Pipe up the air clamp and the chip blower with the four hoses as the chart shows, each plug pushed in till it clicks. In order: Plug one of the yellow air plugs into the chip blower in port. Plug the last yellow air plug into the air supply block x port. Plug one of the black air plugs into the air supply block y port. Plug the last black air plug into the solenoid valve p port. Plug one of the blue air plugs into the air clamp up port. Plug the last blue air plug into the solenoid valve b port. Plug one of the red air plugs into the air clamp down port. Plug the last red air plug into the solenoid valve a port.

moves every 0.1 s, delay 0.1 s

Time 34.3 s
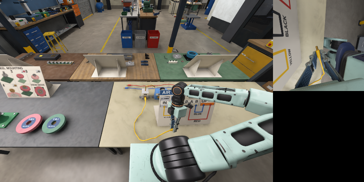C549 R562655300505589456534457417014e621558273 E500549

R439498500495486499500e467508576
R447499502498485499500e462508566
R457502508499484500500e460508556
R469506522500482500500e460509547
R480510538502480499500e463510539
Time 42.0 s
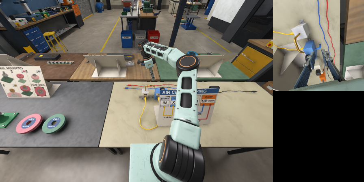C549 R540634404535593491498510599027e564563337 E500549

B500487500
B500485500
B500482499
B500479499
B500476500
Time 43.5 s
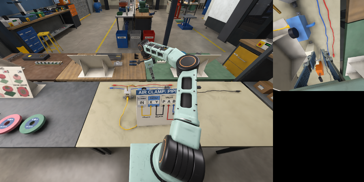C549 R540634404534593491499510599027e565563336 E500549

B500462499
B500462500
R500500501 B500462500
B500462499
B500464499
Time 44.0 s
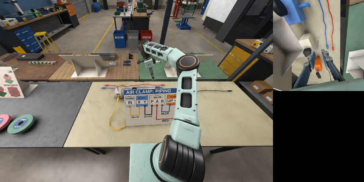C549 R540634405534593491499510599027e565563337 E500549

B499465499
B499466500
B500467500
B500470500
B500473499
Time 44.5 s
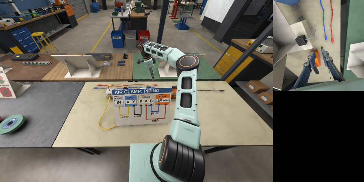C549 R540634405534594491498510599027e563563337 E500549

B500474499
B500477500
B500480500
B500482500
B500485500
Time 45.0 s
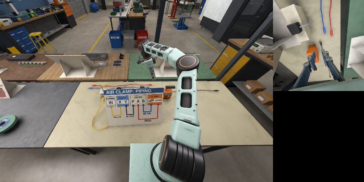C549 R540634405534593491499510599027e563563337 E500549

B499488500
B499492499
B500495499
hold
hold
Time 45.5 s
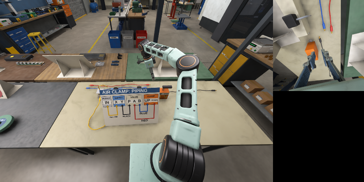C549 R540634405534594491498510599027e563563337 E500549

hold
hold
hold
R500512501
R500525501500499500500
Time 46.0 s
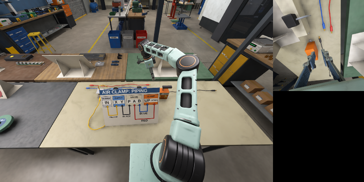C549 R540634405534593491498510599027e563563337 E500549

R500535501
R501537502500499500500e502520505
R501532502
R500523501500499500500
R500512500
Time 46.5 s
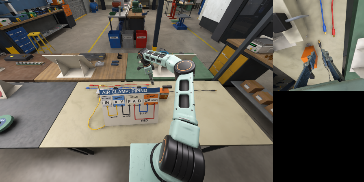C549 R541651405535593491497511599027e564571339 E500549

R500504500
hold
hold
R506513500502500500500
R512526500504501500500
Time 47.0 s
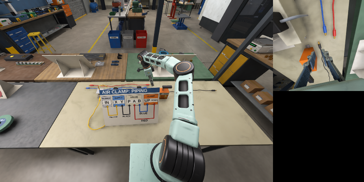C549 R541654405535593491496511599027e564572339 E500549

R519535499506501500500e523512494
R521535499508500500500e526512493
R516532499
R508526499502500500500
R505522500501500500500
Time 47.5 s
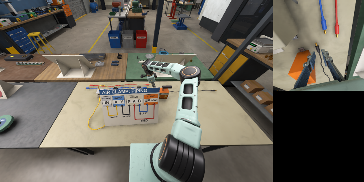C549 R549671405535594500497501600027e573578337 E500549

R503516500
R502507500
R500502500
hold
R500502500500500500490
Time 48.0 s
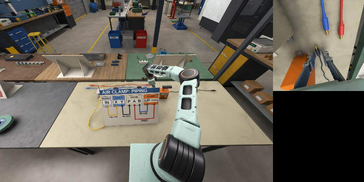C549 R551677405535594501497500600027e574581337 E500549

R500502500500500500490
R500502500500500500490
R500502501500500500481
hold
hold
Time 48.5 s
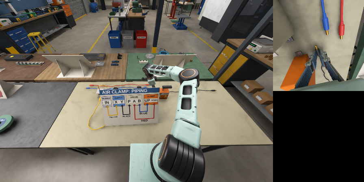C549 R550678405535594501497500600015e574581337 E500549

hold
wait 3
R499485500e503494498
R495468500500502500500e501484497
R484457498500507500500e491481501
R469455496500511500500
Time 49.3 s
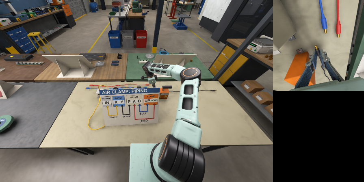C549 R550671405535594501498500600015e574578336 E500549

R458456494499514499500
R452460491499517499500
R448464490500519500500e462491509
R447467489500520499500e459495508
R447469488499520499500e455490504
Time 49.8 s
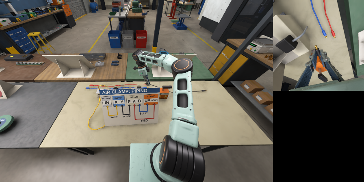C549 R527648401534594491526499596015e559568340 E500549

R447471487499519500500e452484501
R447473485500520500500e453486499
R446474483500521499500e452489496
R446479481499521500500e457494495
R446484478500522500500e464500496
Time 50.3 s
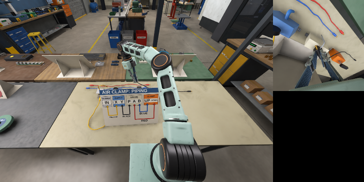C549 R495631392528593477564500576015e528561339 E500549

R454497475500522500500
R463511472499522500500
R471527469499522500500
R475541466499523501500
R479548467500522501500e521508506
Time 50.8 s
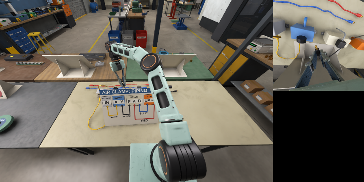C549 R473636376517593467590499544015e525562339 E500549

R482551471500522501500
R486549478501519502500
R488547483501516502500
R491538489502513501500e508513504
R494528493502509501500
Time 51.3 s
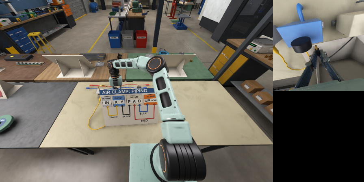C549 R465660363505593464599500512015e530567341 E500549

R498515496501504501500
hold
R500500500
hold
R500500501
R502499503500501500500
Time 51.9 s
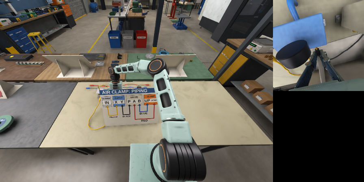C549 R463668361501594465600500503015e532570342 E500549

R504499505
R503499507
R501500507
R499500506
R499500506
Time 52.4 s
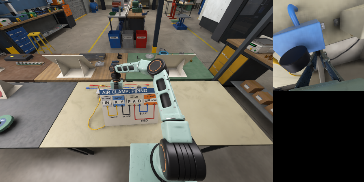C549 R464667365500594465600500502015e532571342 E500549

R500500506501500500500
R500500506
hold
R500500503
hold
hold
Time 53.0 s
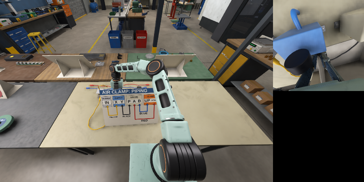C549 R464667367501594465600500503015e530572342 E500549

R501500509
R501501516
R500501518
R500500520
R501500520
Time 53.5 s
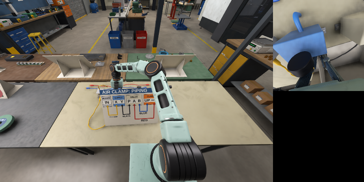C549 R463668370501594466600501504015e528574344 E500549

R501500518
R501500509
R501500500
R501500498e503501501
hold
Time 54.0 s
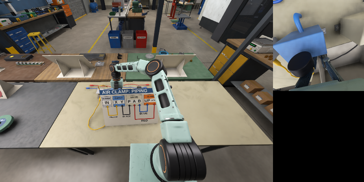C549 R464668368500594467600501503014e530572342 E500549

hold
hold
R502501494498501499500
R502501488
R502501482
R502501479
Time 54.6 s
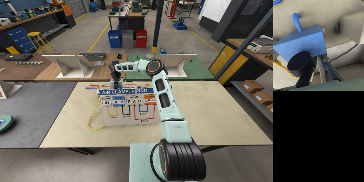C549 R464667367500594467600500502014e531571342 E500549

R502501490499500500500
R500500498
hold
hold
hold
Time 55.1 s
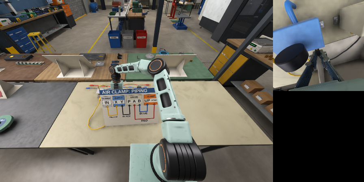C549 R464668362501594465600500502014e532570342 E500549

hold
R499500501
hold
hold
hold
R500500503
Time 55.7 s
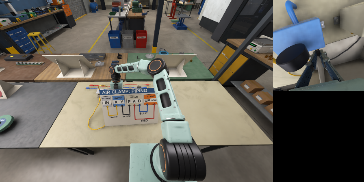C549 R464668363501594465600500502014e532570342 E500549

R500500506
R499500506
R499500506501499501500
R500500506
R501499506
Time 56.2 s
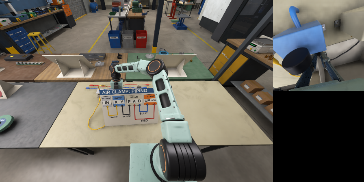C549 R464668365500594465600501503014e531571342 E500549

R500500505
R500501503
hold
hold
R500501509500501499500
R500501516
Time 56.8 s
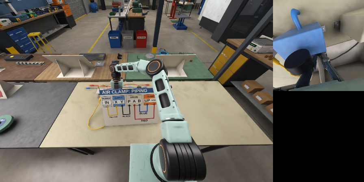C549 R464667367500594465600501503014e530572342 E500549

R500502519
R500501522
R501501522
R500501520
R500501510e500506500
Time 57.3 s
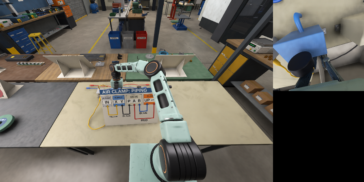C548 R464668370501594467600501505014e528573344 E500549

R500501500e504503501
R501501498
hold
hold
R501501494497501500500
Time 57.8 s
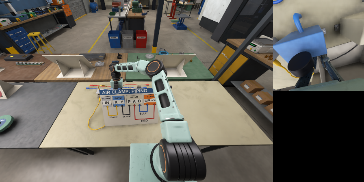C549 R464668369501594467600500503014e530572342 E500549

R502500488
R502501482496501500500
R502501479
R501501489
hold
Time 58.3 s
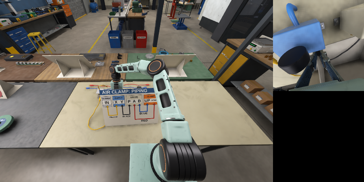C549 R464668363501593464600500502014e532571342 E500549

hold
R503484504499495500500
R507466509499490500500
R510452514499485500500e494486496
R513448518499481500500e490487496
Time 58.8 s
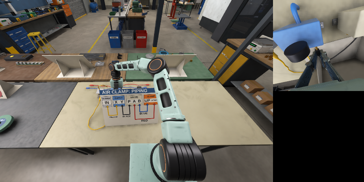C549 R466660364503593463600500509014e532568341 E500549

R516447525499479499500e484489495
R518450530499478499500e479494495
R522456533500477499500
R526464533501477499500
R533479529501478499500
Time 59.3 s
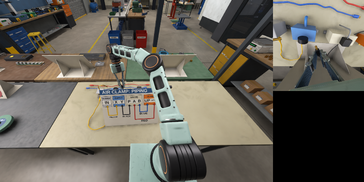C549 R475633379517593467588501547014e524563339 E500549

R540495525501478499500
R549509524501478500500
R554518521501478500500e537498504
R555523518501478500500
R554525516500479500500
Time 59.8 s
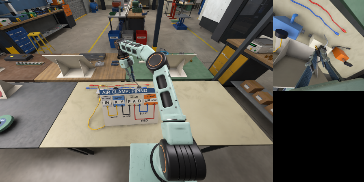C549 R498632393529593478561500579014e532561339 E500549

R554527515500480500500
R553529513501481501500e541501497
R553531512501481501500e543504495
R551532510500481501500e539506494
R548535509500482500500e535509494
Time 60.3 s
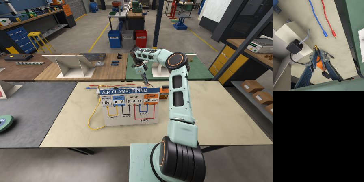C549 R531649402534594492523500597014e558562338 E500549

R545539508501483500500
R536542506501487500500
R525543503500491500500
R512536501500495500500
R504525500e504515502
